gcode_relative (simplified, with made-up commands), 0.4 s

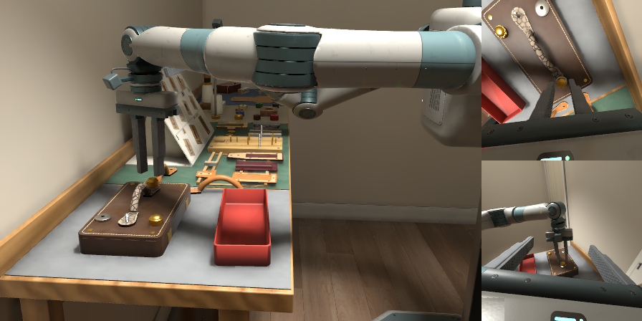R 711 -16 283, 24 97 -7, 93 -25 -26, 128. L 755 224 88, 0 0 -100, 93 -38 0, 34. Base. Camera 456 1162 398, 11 -95 -29, -99 -11 0

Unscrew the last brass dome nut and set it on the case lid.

T2 G91 G1 X-0.7 Y0.6 Z0.2 A-0.3 B-0.3 C-0.2 S33.7
